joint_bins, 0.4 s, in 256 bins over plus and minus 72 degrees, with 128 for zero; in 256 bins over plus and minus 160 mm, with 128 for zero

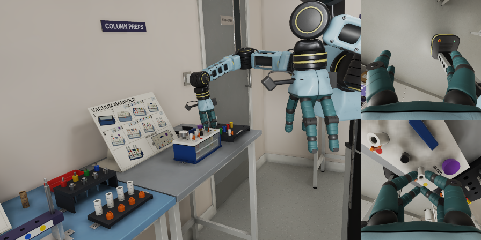R joints 104 50 -113 98 -79 85 -58, 466 -251 115, -13 -5 -99, 20 -98 2, 9, tips 19 -12 130, 19 13 130, -19 5 129, -19 -7 129. L joints 111 104 -82 127 -76 116 -65, 291 418 265, 0 0 -100, 0 -100 0, 112, tips 19 66 131, 19 -66 131, -19 -66 131, -19 66 131. Torso joints 731. Base. Camera 510 972 451, 7 -97 -23, -99 -5 -9

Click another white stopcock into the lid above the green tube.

131 129 128 129 130 130 128 57 128 120 130 128 134 128 128 139 130 128 119 130 128 129 128 128 128 128 128 255 128 128 128 128 128 128 128 128 128 128 128 128 128 128 128 128
